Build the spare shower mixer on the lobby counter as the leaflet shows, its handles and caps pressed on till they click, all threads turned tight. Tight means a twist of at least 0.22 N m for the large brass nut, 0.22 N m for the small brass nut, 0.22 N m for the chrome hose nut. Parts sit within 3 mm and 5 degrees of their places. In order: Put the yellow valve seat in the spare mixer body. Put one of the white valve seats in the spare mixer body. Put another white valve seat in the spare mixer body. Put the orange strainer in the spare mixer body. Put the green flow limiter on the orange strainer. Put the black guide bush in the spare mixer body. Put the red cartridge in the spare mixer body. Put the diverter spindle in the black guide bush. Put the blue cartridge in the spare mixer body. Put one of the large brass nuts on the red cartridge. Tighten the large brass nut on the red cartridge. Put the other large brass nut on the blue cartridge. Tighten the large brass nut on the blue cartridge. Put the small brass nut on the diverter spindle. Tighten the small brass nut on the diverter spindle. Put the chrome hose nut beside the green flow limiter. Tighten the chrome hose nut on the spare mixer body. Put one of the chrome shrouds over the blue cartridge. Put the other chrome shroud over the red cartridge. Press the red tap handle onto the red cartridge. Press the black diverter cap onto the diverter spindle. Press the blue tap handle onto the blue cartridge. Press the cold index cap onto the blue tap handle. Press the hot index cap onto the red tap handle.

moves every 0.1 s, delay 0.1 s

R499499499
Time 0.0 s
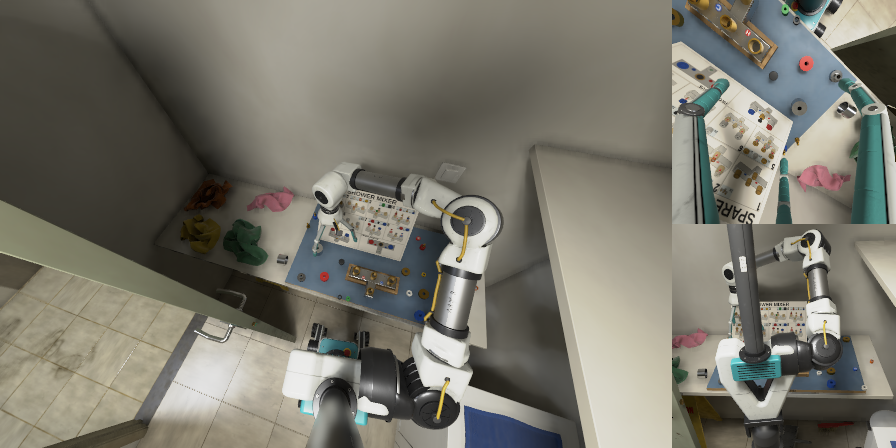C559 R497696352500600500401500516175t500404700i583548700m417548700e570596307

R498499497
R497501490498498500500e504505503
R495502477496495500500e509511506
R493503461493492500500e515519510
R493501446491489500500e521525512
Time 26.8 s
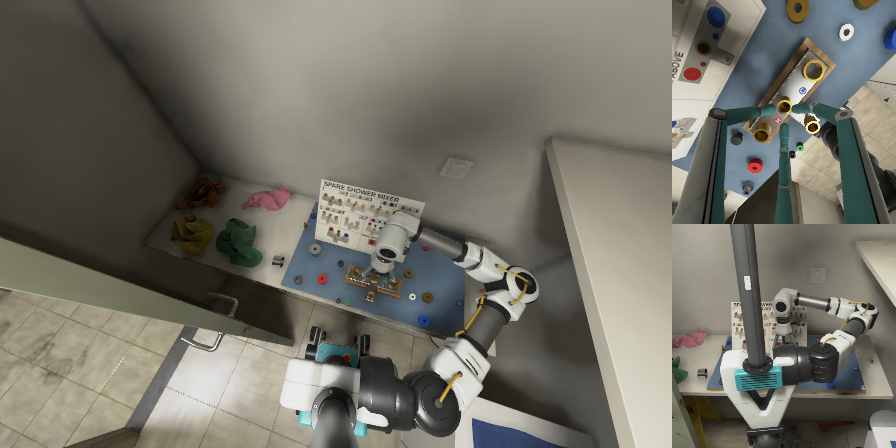C559 R541713319500600500482500402032t500477700i519511700m481511700e623657291

R544486481
R562497474
R571508470
R573518469
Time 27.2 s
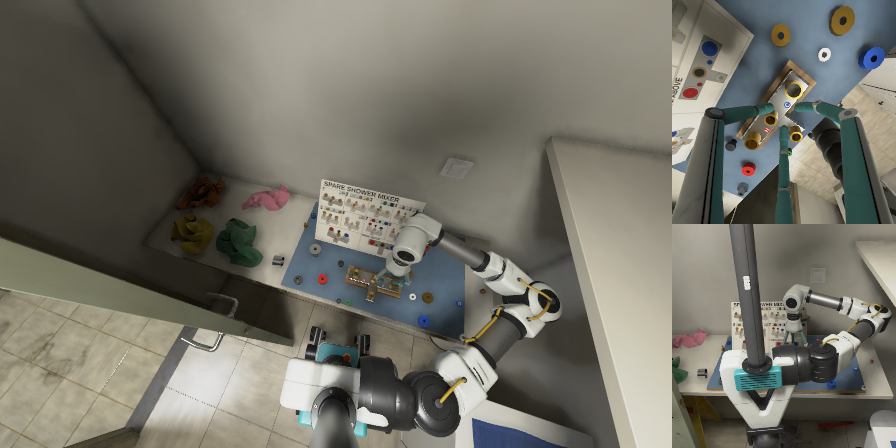C559 R557711313499600500482500402037t500475700i522513700m479512700e635656274

R570525470
R558533475
R543537481
R525535488
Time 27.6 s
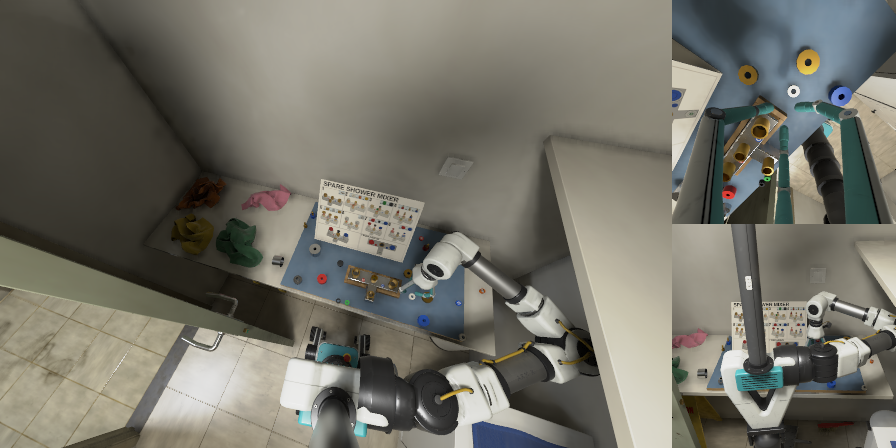C559 R576721305499600500482500402037t500475700i522513700m479512700e643658248

R512529494
R504518498
hold
hold
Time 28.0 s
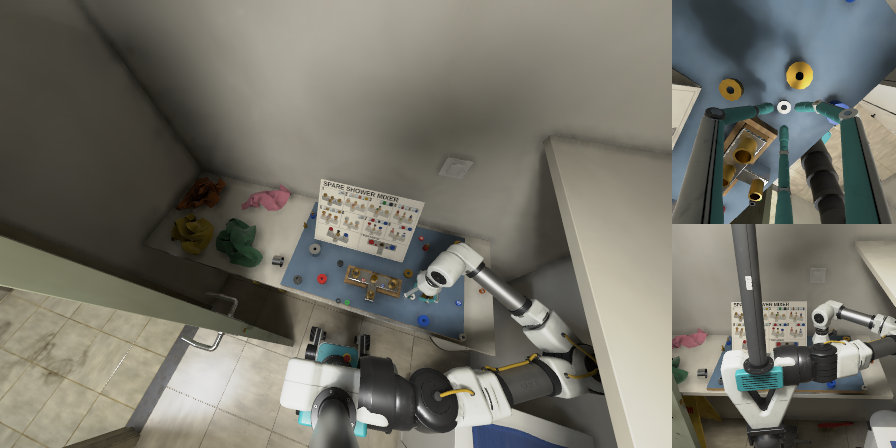C559 R580729304500600500482500402037t500475700i522513700m479512700e644660243

hold
hold
R498504499
R498509499
R498517499e501500495
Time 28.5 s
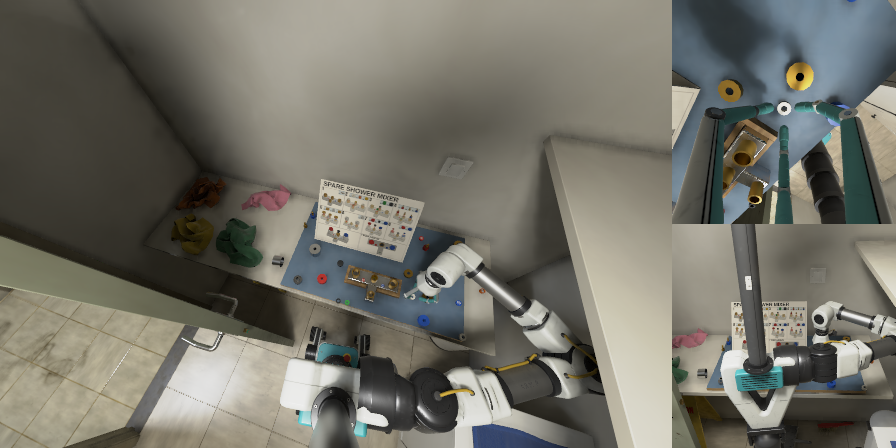C559 R580730304500600500482500402037t500475700i522513700m479512700e644660243

R499521499
R499520499
R499515499
R499509499
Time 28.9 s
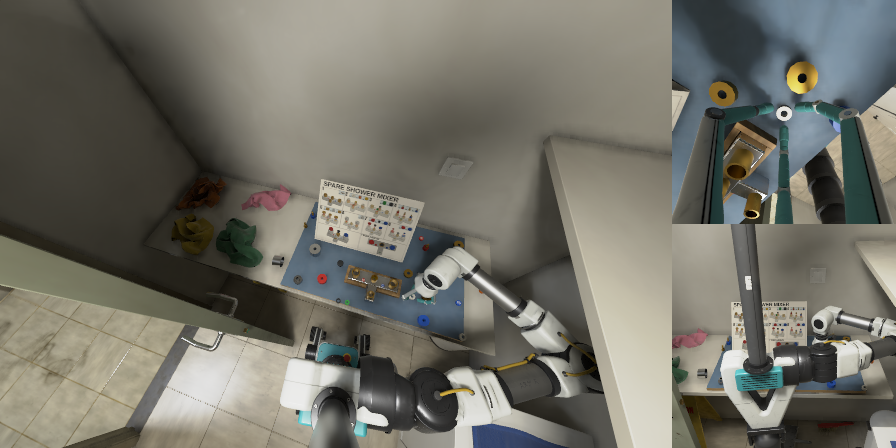C559 R580737304500600500482500402037t500475700i522513700m479512700e644661243

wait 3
R498499499
R498498499i499499500
R498497499
Rt500503500i498499500m502499500
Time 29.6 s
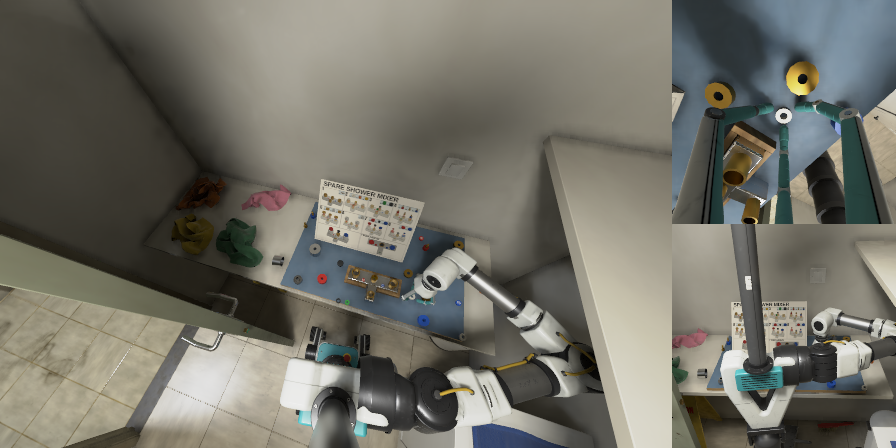C559 R580737303500600500482500402037t500475700i522512699m479512699e644661243

Rt500505500i496498500m504498500
R499498500t500505500i496498500m504498500
Rt500505500i496498500m504498500
Rt500505500i496498500m504498500
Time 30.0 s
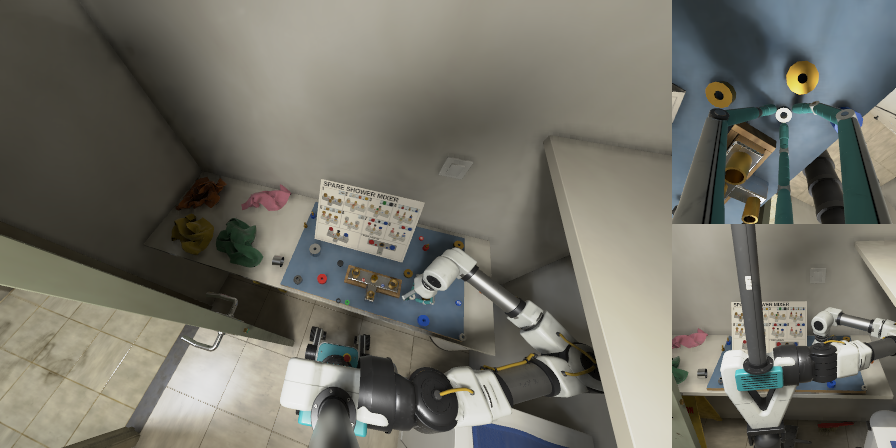C559 R580737304500600500482500402026t500482700i517510699m483510699e644661243

Rt500505500i496498500m504498500
R499498499t500505500i496498500m504497500
R499492499t500503499i496497499m504497499
R499486499t500506497i491494496m509494496
R498482499m509495496
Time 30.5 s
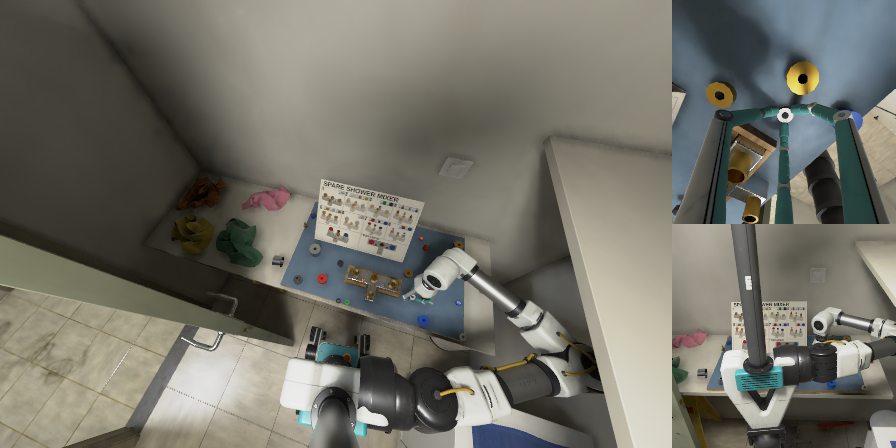C559 R580736304500600500482500402021t500485700i515509700m485509700e644660243

R498482499
R499487499
hold
hold
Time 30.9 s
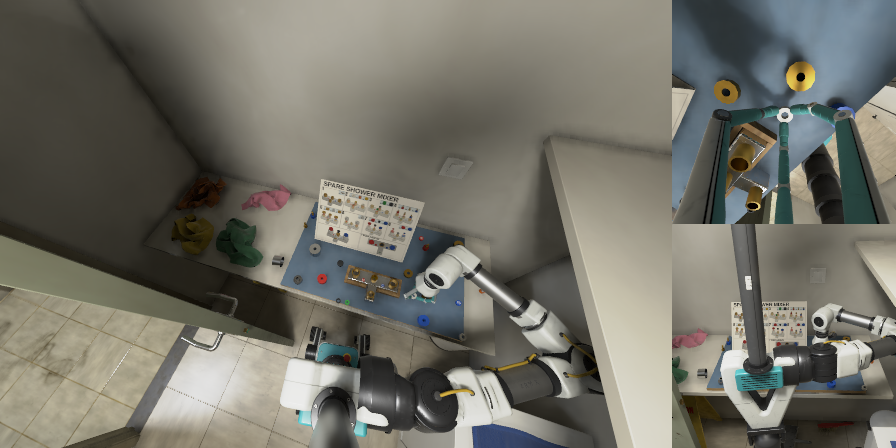C559 R580731304500600500482500402020t500485699i515509699m486508699e644659243

hold
hold
R498490500
R495480501
R486465506
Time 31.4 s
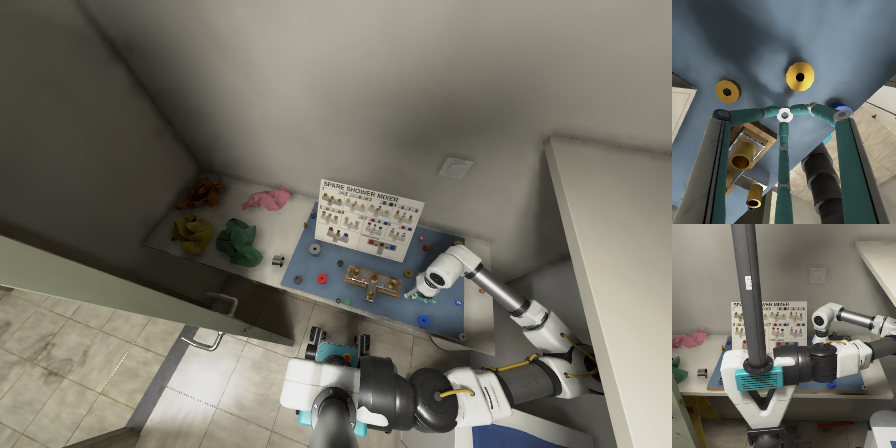C559 R580730304500600500482500402020t500485699i515509699m486508699e644659244

R474455511
R460450519e487491554
R450455523e480489566
R449473523
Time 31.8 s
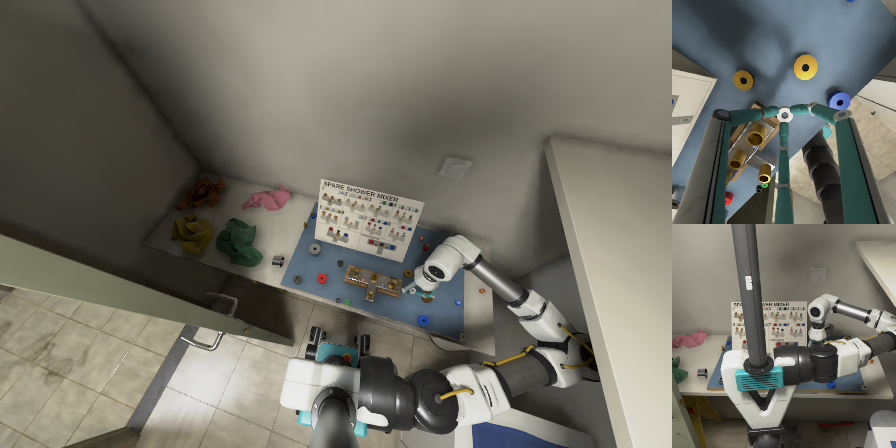C559 R572717308500600500482500402020t500485699i515508699m486508699e641657259

R456493520
R470509512
R484516506
R494513502m508497497
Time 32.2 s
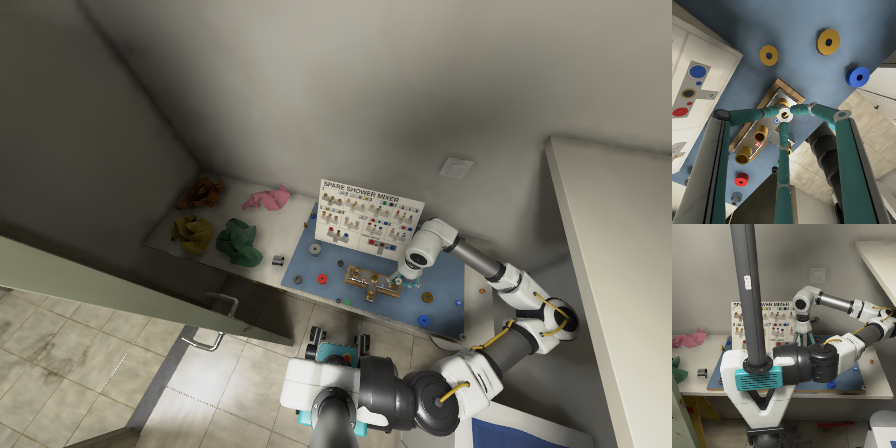C559 R560714314500600500482500402020t500485699i515508699m486508699e636657272

hold
R499502499
hold
hold
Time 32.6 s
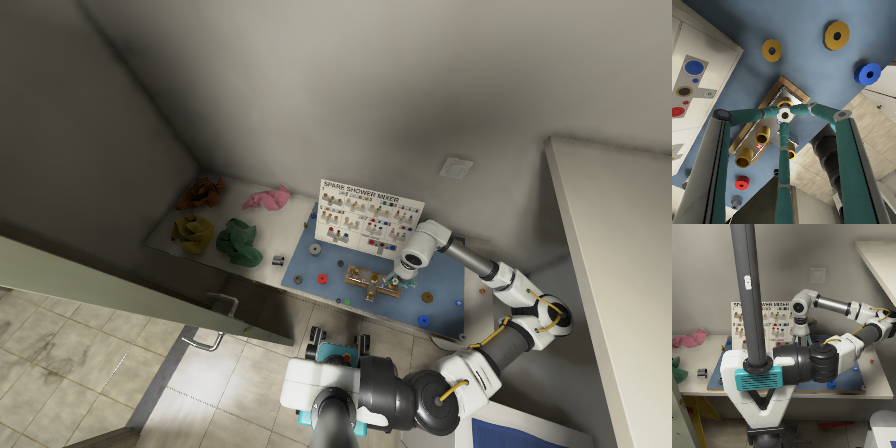C559 R559717314500600500482500402020t500485699i515509699m486509699e636658272

hold
R498504499
R498509498
R498512498
R499512498
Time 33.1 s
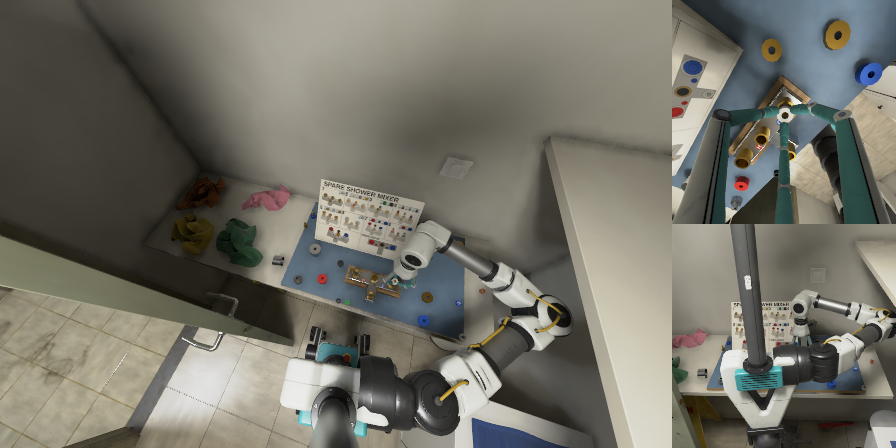C559 R559719314500600500482500402020t500485699i515509699m486509699e636659272

R499508499
hold
hold
hold
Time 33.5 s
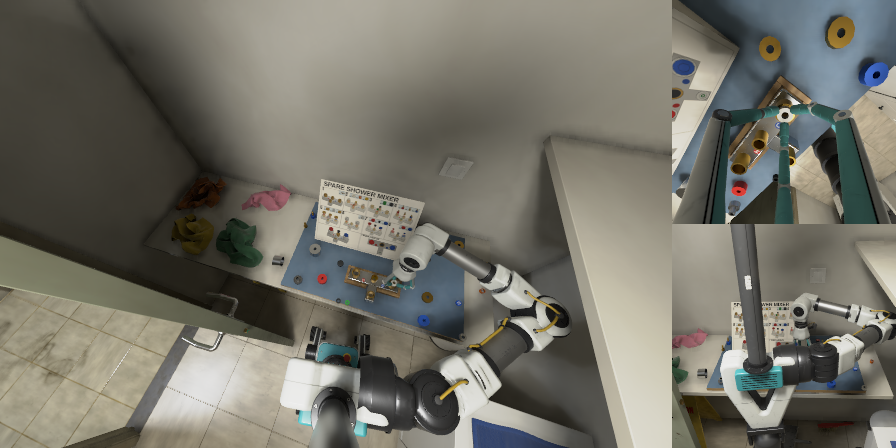C559 R559722314500600500482500402020t500485699i515509699m486509699e636660272

hold
Rt500503500i495498499m504498499
Rt500500501i500500501m501500500
Rt500499500i501500500m499501500
Rt500499499i502501500m499501500
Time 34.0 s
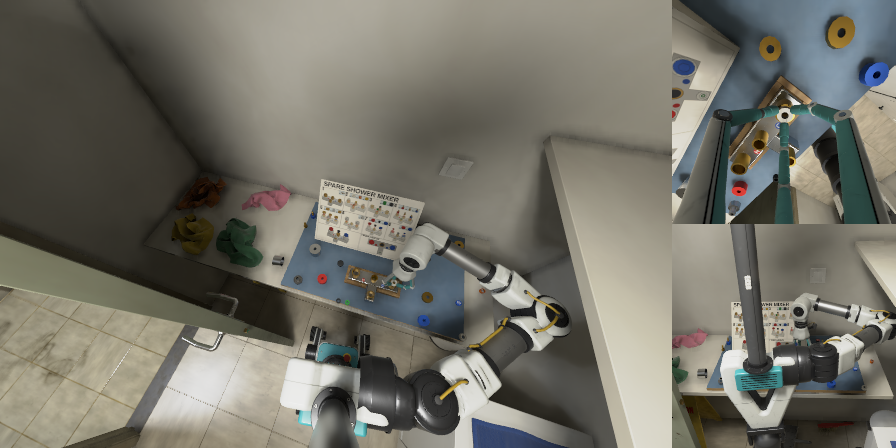C559 R559721314500600500482500402021t500484700i515509699m485509699e636660272

Rt500498499i503501500m498501500
R499498499t500497500i503502500m498501500
R498492499t500496500i503502500m498501500
R498486499t500496500m498501500
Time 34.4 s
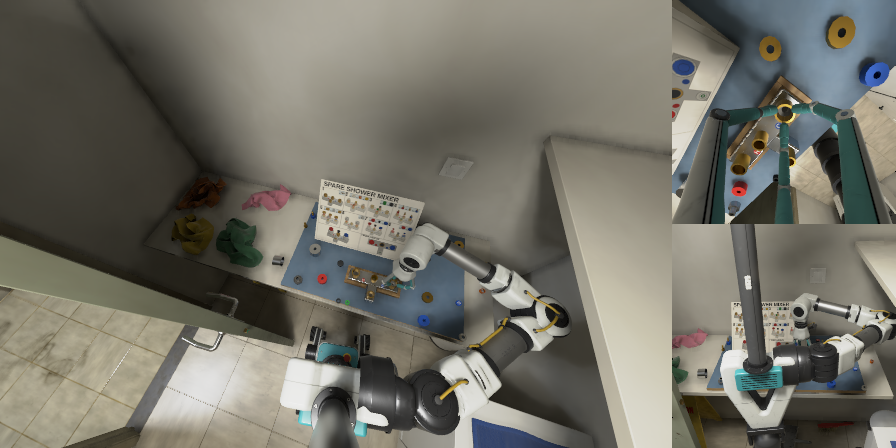C559 R559722314500600500482500402027t500481699i518511699m483510699e636660272

R498482499m498501500
R499482499
R499487499
hold
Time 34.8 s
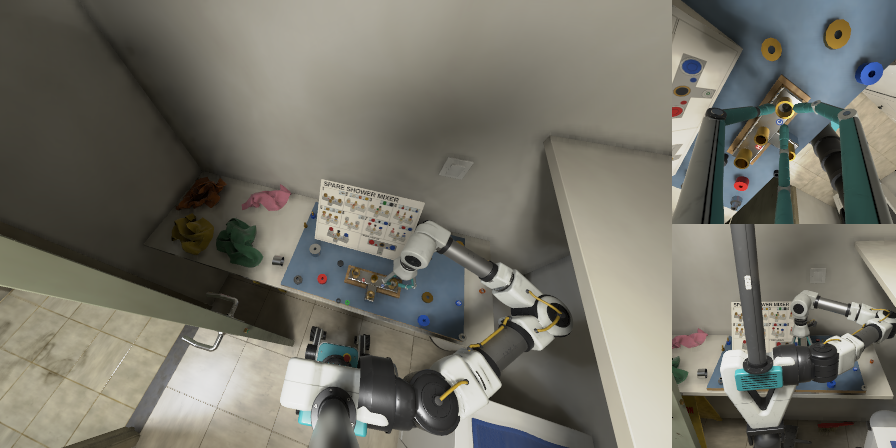C559 R559717314500600500482500402032t500478699i520512699m481512699e636658272

hold
hold
hold
R501489497t500497500i502501500m498501500
R507480493
